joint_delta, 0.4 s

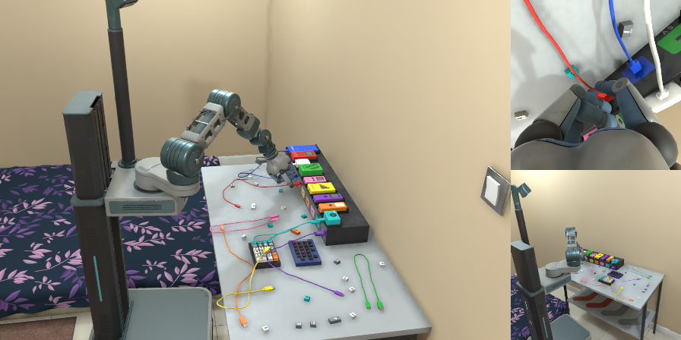R joints 45 -99 56 85 23 15 36, 597 234 38, 52 6 -85, 85 10 52, 0, tips 0 21 128, 11 0 158, 0 -19 96, -10 0 158. Torso joints 590. Base. Camera 322 -1707 1115, 6 89 -46, 100 -6 2

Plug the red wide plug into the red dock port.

R499501502498502497500500t500506493i509500500m500495502r490500500 B500500500
